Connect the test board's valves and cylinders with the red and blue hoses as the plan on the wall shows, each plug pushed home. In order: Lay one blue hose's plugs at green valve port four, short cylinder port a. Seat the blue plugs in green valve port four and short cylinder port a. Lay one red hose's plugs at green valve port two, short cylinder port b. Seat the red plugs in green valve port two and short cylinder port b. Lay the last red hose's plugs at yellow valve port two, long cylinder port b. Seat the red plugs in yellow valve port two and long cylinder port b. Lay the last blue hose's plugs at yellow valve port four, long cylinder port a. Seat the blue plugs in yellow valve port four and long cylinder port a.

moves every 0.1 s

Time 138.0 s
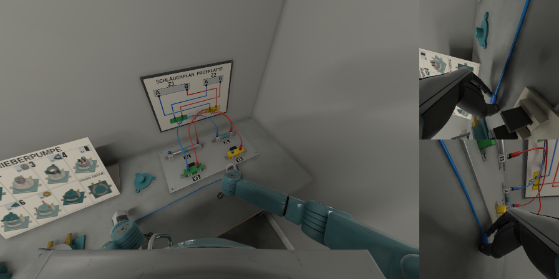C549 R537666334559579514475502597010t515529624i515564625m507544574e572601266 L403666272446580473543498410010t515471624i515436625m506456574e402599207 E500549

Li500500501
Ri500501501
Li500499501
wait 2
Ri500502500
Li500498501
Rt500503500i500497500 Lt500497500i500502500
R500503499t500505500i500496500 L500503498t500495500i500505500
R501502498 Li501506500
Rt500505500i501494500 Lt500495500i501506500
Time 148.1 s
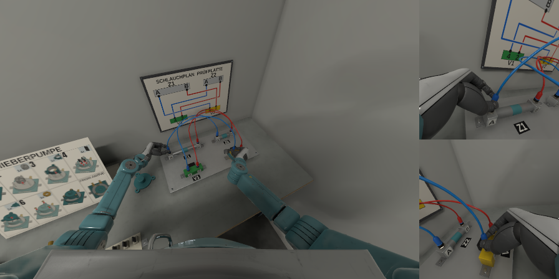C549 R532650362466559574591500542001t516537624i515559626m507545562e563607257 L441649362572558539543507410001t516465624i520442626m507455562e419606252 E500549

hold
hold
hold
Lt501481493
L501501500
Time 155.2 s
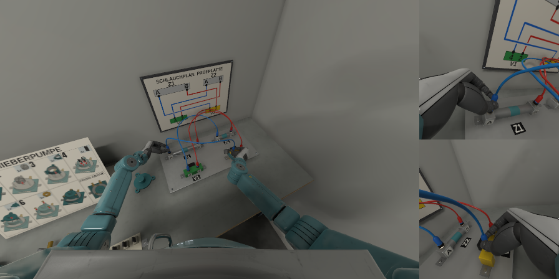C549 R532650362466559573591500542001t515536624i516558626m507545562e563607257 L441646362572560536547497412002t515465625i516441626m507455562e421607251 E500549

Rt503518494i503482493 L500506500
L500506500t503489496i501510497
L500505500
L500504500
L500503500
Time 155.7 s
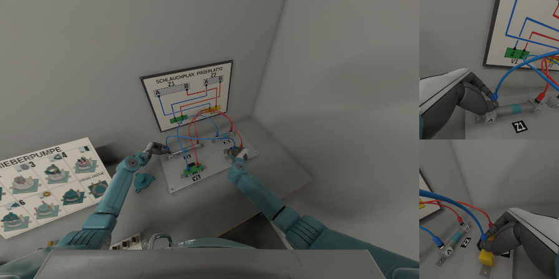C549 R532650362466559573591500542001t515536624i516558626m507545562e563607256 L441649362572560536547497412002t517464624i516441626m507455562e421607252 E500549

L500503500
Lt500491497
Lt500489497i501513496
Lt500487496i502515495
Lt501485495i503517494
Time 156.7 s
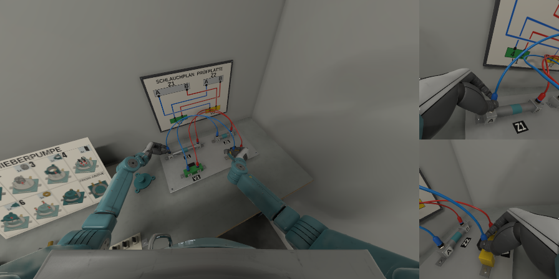C549 R532650362466559573591499542001t516536624i516558626m507545562e563607257 L441649362572560537547497412001t517463624i515441626m507455562e421607252 E500549

hold
hold
hold
hold
hold
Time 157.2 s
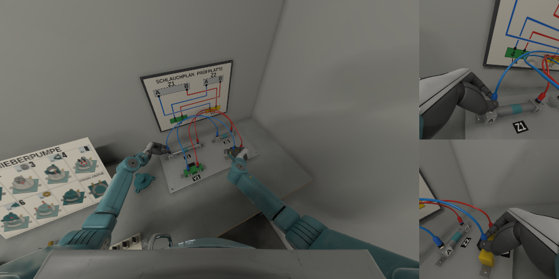C549 R532650362466559573591499542001t516536624i516558626m507545562e563607257 L441649362572560537547497412001t517463624i515441626m507455562e421607252 E500549

R499503500t504522491i504479491m500500501 L501504498t500478491i504524490m500500501
R499504500t504527488i505474488 L502505498t501473488i506529486
R499505500i503473487 L502507498i506530486
R500505501t503527488i499472486 L501507499t502473487
R499507501i503472487 L502508498
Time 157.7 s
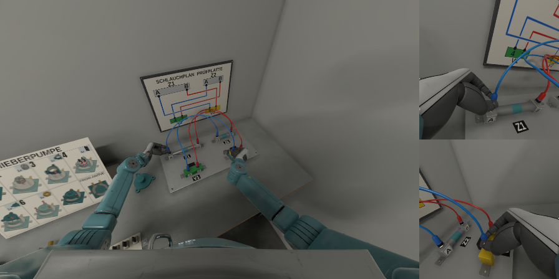C549 R532651362466558574591499542000t516536624i516558626m507545563e562607257 L441650362572559537547498412000t517463624i516441626m507455563e421607252 E500549

R499506500 L502509497
hold
hold
R499505500 Lt500474488i506531485
hold
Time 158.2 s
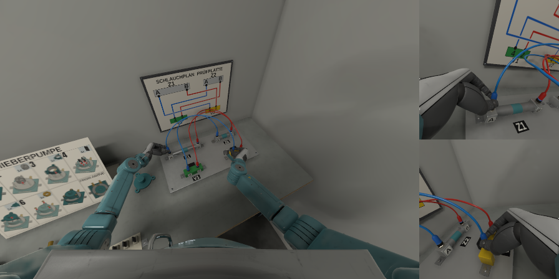C549 R532651362466558574591499542000t517537624i517559626m507545563e562607257 L441650362571559538548498412000t517462623i516441626m507455563e421607252 E500549

hold
hold
hold
hold
hold
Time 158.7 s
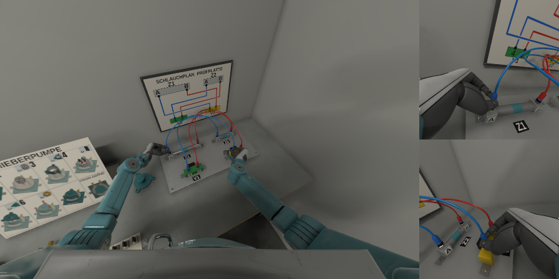C549 R532651362466558574591499542000t517537624i517559626m507545563e562607257 L441650362571559538548498412000t517462623i516441626m507455563e421607252 E500549

hold
hold
hold
hold
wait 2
Lt499475489
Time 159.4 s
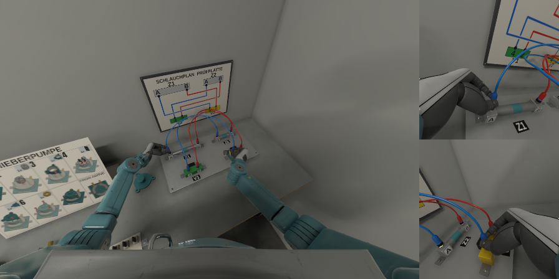C549 R532651362466558574591499542000t517537624i517559626m507545563e562607257 L441650362571559538548498412000t517462623i516441626m507455563e421607252 E500549

L503509497
L503510497
L502510498
hold
Li505531485
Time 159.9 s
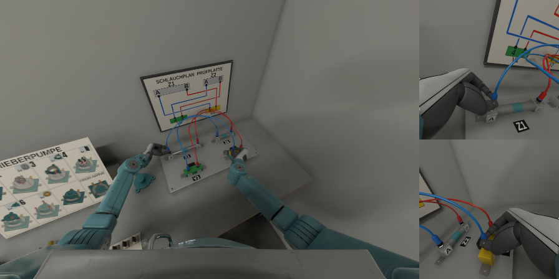C549 R532651362466558574591499542000t517537624i517559626m507545563e562607257 L441651362572559538548498412000t517463624i516441626m507455563e421607252 E500549

hold
hold
Rt502526488
hold
hold
hold
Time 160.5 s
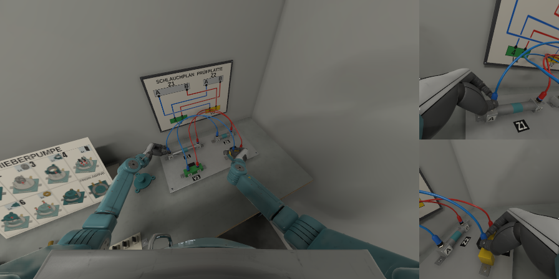C549 R532651362466558574591499542000t517537623i517559626m507545563e562607257 L441651362572559538548498412000t517463624i517441626m507455563e421607252 E500549

R499502500t502521492i503477490 L502504497t499479492i504526489
R498499500t501508497i501491497 L502500498498501501500t499492498i501510497
R498497501495502499500t500499500i500501500 L503498499497503505500t501500500i501500500
R498495502490503497500t500499500 L503497499496505510500t502501500i501499500
R498493503486504495500t501498500i500501500 L503495501496506514500t501501500i500498500
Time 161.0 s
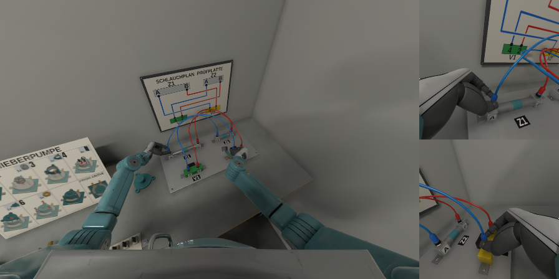C549 R532650362470567568592500539003t516535624i517561626m507545563e560606258 L441650361567568531543499410003t516465624i517438627m507455563e421607252 E500549

R498492503484505495500t501498500i500501500 L502494502495507516500t501502499i500499499
R499493503484505495500t500495500i499504499m500500501e487490520 L502493503495508516500t501505499i500496499m500500501
R499494503483505494500m500499505e486488522 L502493503495508516500t500506500i499496499m500502504
R498494503483505494500t499497500m500500506e484486524 L502493503495508517500i499497499m500503505
R498494503483505494500t499498501i499500500m500499504e485482526 L502493502495508517500t499502501i499500500m500502508
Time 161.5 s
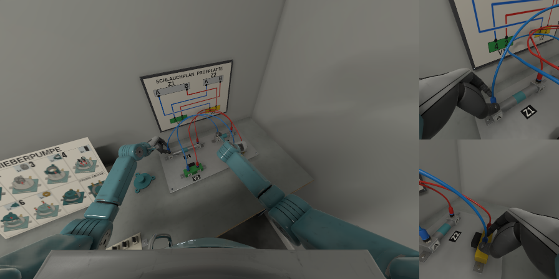C549 R531648363482585549595502531010t517530624i516565625m507544567e553601268 L442647361549586517531502405010t516470624i516434626m507457566e421605257 E500549

R498494503484504494500m500498505e487478529 L502494502495508516500m500500506
R499494503485504495500t499499500e488476529 L503495502495507515500t499500500
R500495503486504496500t499500500m499500505e489476526 L502495502496506513500m500500502
R499496502489504496500m499500502e489478522 L502496502497505511500m499500502
R499497501494502498500m500501502 L501498501498503507500
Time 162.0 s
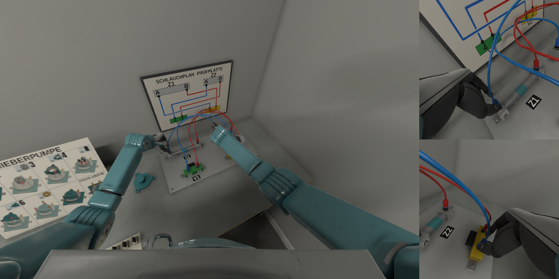C549 R531645363494597525597500523010t515529624i515564626m506543573e546589282 L442645362524597505518501402010t515471624i516435626m506457573e421602263 E500549

Rm500501501
R501500500499500500500
hold
hold
hold
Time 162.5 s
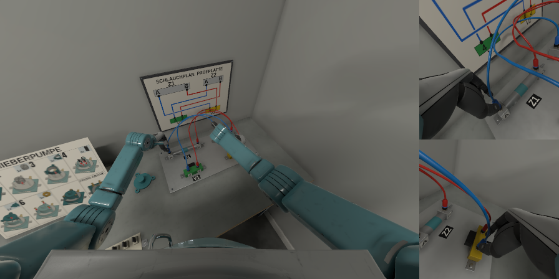C549 R531645363494597524597500523010t515529624i515564626m506544574e546587283 L442645362524597505518501402010t515471624i516435626m506457574e421601264 E500549

R500501501t500505500i501494500 L501501500499501499500t499496500i500507499
R500502501
Rt500505500i501494500 Lt500496500i500506500
Rt500505500i500494500 L500500500t500496500i500504500
Rt500505500i500494500 Lt500496500i500504500
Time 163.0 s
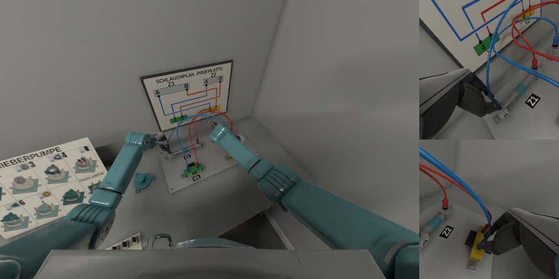C549 R531645364494597524597500523000t515535625i516557626m506544574e545587284 L442645362525597504517500401002t515466624i516442626m506457574e421601265 E500549

Rt500505500i500498500 Li501506500
R501501500i500500499e504498503 L500501500t501500500i500502500
Rt501508498i502489497m500500499e505498503 L499502501t501494498i501507497m500500499
R501503499t500507497m500500498 L499504500t501492498i501508497
R500505499 L499505499t500491498m501500498
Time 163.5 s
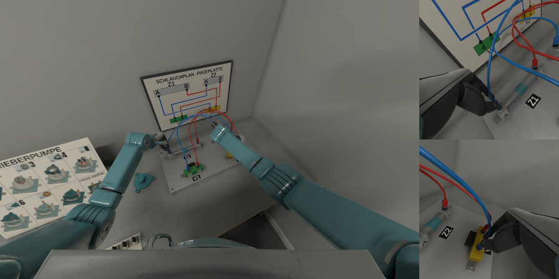C549 R531645364494597525597500523000t516537625i517554626m506544573e547587285 L442645362525597504517500401000t516465624i516445625m506457573e421601265 E500549

R500508498t500508497i501490497m500500498e501498502 L499507499i501508498
R500509498e503498503 L499508499m500500498
R501509499
L500509499
hold
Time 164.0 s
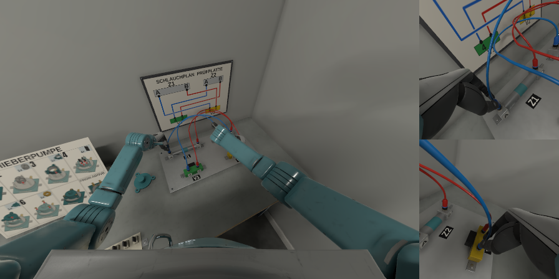C549 R531646364494597525597500523000t515536625i516553626m506544571e548586286 L442645363525597505517501401000t516465625i516445626m506457571e421601265 E500549

hold
hold
hold
hold
R501507499 L499507501
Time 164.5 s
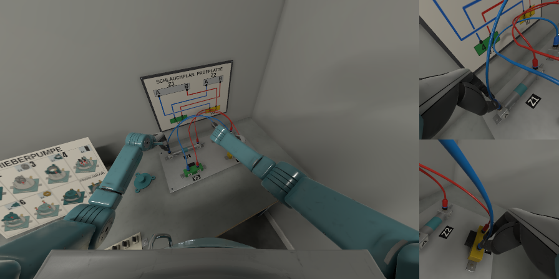C548 R531646364494597525597500523000t515536625i516553626m506544571e548586286 L442645363525597505517501401000t516465625i516445626m506457571e421601265 E500549

R502506500 L499506502
R502507500e503498502 L499507501
R502509499e502498502 L500509500
R502513498e500499501 L500513499
R501516498e498499501 L499516499
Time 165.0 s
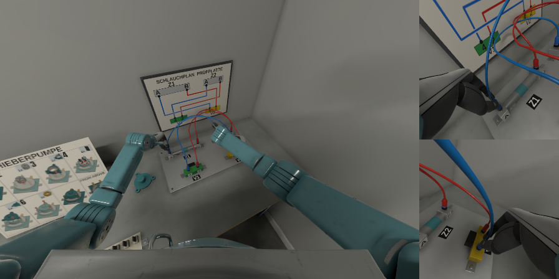C548 R532646364494596526597500523000t516536625i516553626m506544571e549585287 L442646364525597505517501401000t516465625i516445626m506457571e421601266 E500549

R501517498e498500500 L499518498
R501517497e498500500 L499520498
R502517497e497501499
R502516497e497502498 L500518497
R501511498e500502500 L500513498
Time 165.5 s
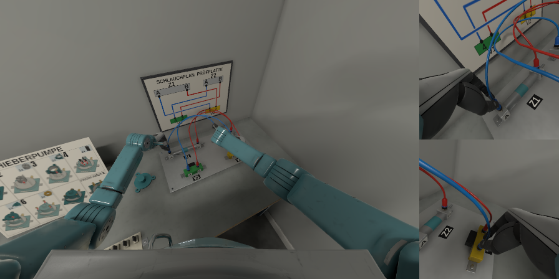C548 R532648365494596526597500523000t516536625i516553626m506544571e549584288 L442646364525597506517502401000t517465624i516444626m506457571e421601267 E500549

R501506499e503501501 L500509498
R501505499e501500501 L500508498
L500508498
hold
hold
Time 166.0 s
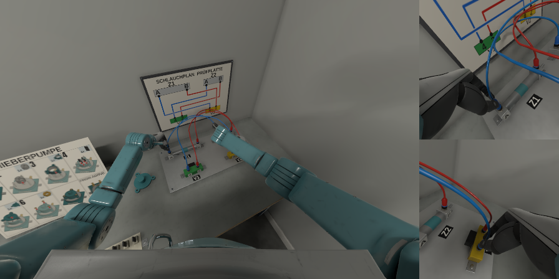C549 R532647364494597525597500523000t516536625i516553626m506544571e550584288 L442646363525597505517501401000t516464624i516444626m506457571e421601266 E500549

hold
hold
L501507498
L501506498
L501506498
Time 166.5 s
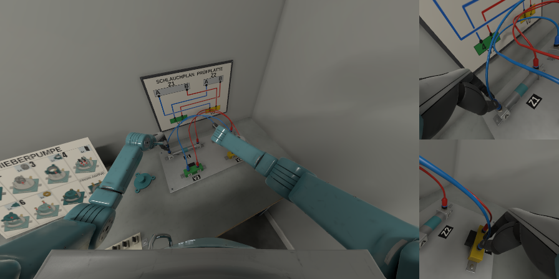C549 R532647364494597525597500523000t516536625i516553626m506544571e550584288 L442646363525597505517501401000t516464624i516444626m506457571e421601265 E500549

hold
hold
L501508498
L501512498
L500515498
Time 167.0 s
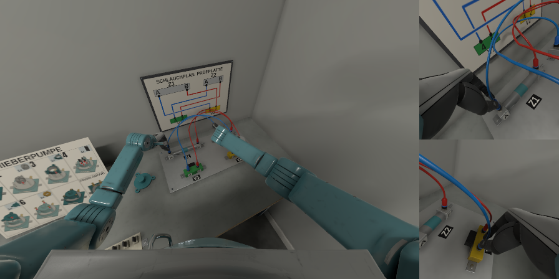C549 R532647364494597525597500523000t516536625i516553626m506544571e550584288 L442646363525597506517501401000t516464625i516444626m506457571e421601265 E500549

L500517498
R501506499499500499500 L500518498
L500518497
L499518496
hold
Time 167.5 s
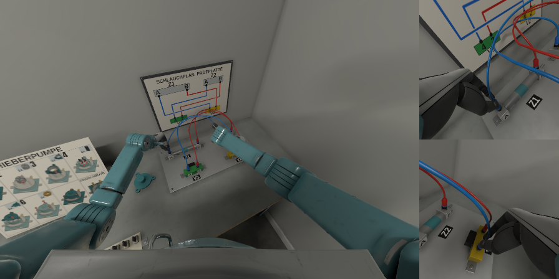C548 R532647364494597525597500523000t516536625i516553626m506544571e550584288 L442647363525597505517501401000t516465625i516444626m506457571e421601266 E500549

L500518495
L501515496
hold
L502516496
L502516497
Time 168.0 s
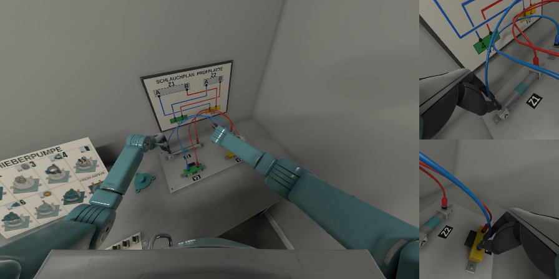C548 R532647364494597525597500523000t516536625i516553626m506544571e550584288 L442647363525597506517502401000t516466625i516445626m506457571e421601265 E500549

hold
L502516498
hold
L501516497
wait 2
L501510497
L501505498
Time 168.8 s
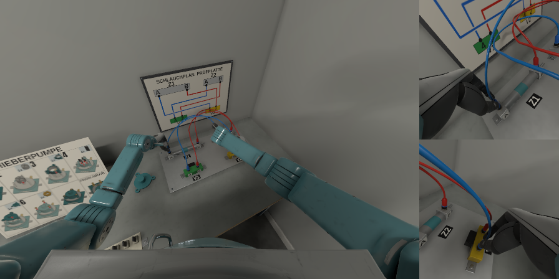C549 R532647364494597525597500523000t516536625i516553626m506544571e550584288 L442647363525597505517501401000t516465625i516444626m506457571e421601265 E500549

L501504499
hold
hold
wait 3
Rt500507498i501494498 Lt500496499i501504499
Rt499498500i500505500m500500501 Lt500501500i500501500
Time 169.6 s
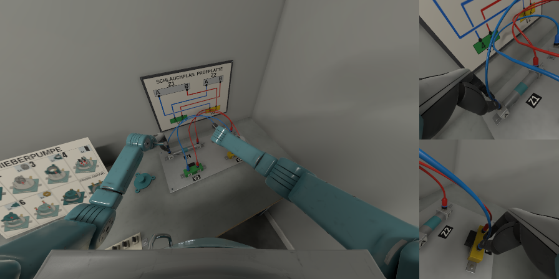C549 R532647364494597525597500523000t516535625i516553626m506544571e550584288 L442647363525597505517500401000t516465625i516444626m506457571e421601265 E500549

Rt499487500i499517500m500500502 Li500499500
R501505498t499484500i499521500m500500503 Lt500502500i500498500
Rt499484499i499520499m500500502 Lt500502500i500498500
Rt500492499i500509499 Lt500503500i500497500
Rt500497500 Lt500508500i499491499m500500501
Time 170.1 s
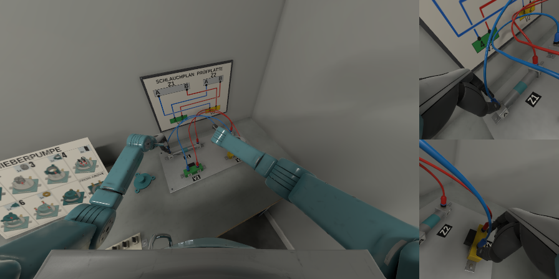C549 R532648363495597524597500523026t515519624i516575625m506544574e550584287 L442648362525597504517500401006t516469625i516440626m506457571e421601265 E500549

Ri500499500 Lt499512499i499485498m500500502
Rt500501500 Lt499512499i499483498
Lt500507500i500490500m500500502
Lt500503500i500497500
Li500501501
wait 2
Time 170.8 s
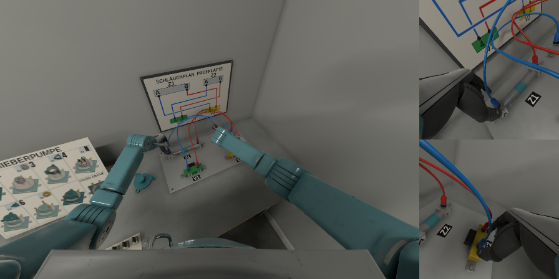C549 R532648363495597524597500523025t515519624i516574625m506544574e550584287 L442648362525597504517500401025t515481624i515425625m506457574e421601265 E500549

R501496496 L496494498i500501500
R503487488502499500500 L490485495501500499500
R506480478505498499500 L485476488502499497500
R509477470509496498500 L482469479503499495500
R511478466512494497500 L482467474504499493500
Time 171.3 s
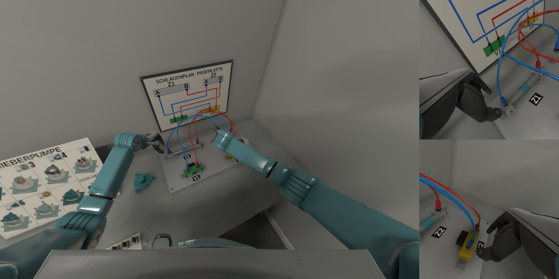C549 R534641355495595531596497526025t515519624i516574625m506544574e563591281 L436638357528596507518502402025t515481624i515425625m506457574e415602259 E500549

R511481464515493496500e542513476 L485469471505499492500
R511485465516493495500e539509477 L488471469505499492500
R510488467516492496500 L489474469505499492500
R510490469516492496500 L491477469506499491500
R510491470516492496500 L492478469506499491500
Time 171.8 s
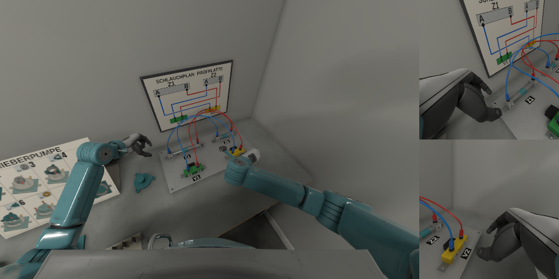C549 R540632338495582556591480536025t515519624i516574625m506544574e583596269 L430622341542589518521509403025t515481624i515425625m506457574e406604240 E500549

R510493472516492496500 L493479470505498492500
R509495473516493496500e522503474 L494480470505498491500
R509496474516493496500e518505471 L495482471506499491500
R508496475515493496500e517504470 L495484472505499492500
R508497478514494497500e514503472 L496485476504499493500
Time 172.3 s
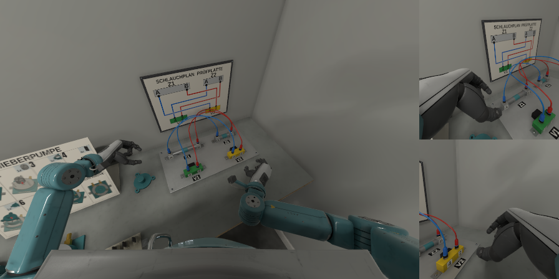C549 R545628324492563577584463540025t515519624i516574625m506544574e595597254 L427612326554579528526516405025t515481624i515425625m506457574e403603221 E500549

R506498482512494497500e511502474 L497488480504499494500
R505499487509495497500e508501479 L498491484503499495500
R504499490507497498500 L498493488503500497500
R503499493505498499500 L499496492502500498500
hold
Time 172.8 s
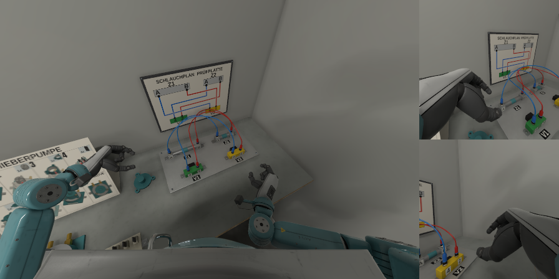C549 R547626317487551585579453540025t515519624i516574625m506544574e599598245 L426606318560573533528519406025t515481624i515425625m506457574e404601211 E500549

L500500499
L500500500
hold
hold
hold
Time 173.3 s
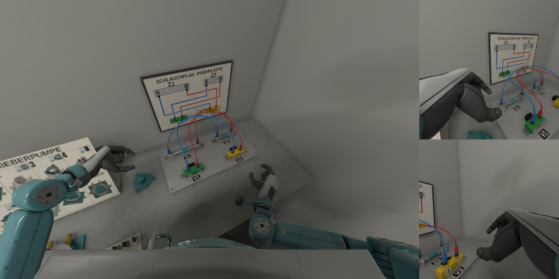C549 R547626317487550585579453540025t515519624i516574625m506544574e600597245 L426606318560573533529519406025t515481624i515425625m506457574e404601211 E500549

hold
hold
hold
hold
hold
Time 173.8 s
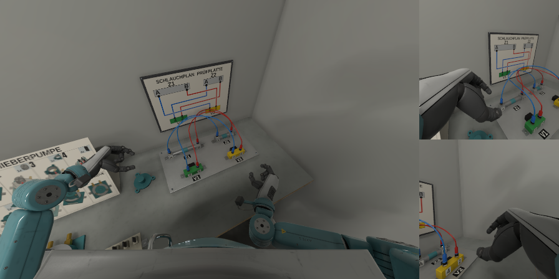C549 R547626317487551585579453540025t515519624i516574625m506544574e600597245 L426606318560573533529519406025t515481624i515425625m506457574e404601211 E500549

done
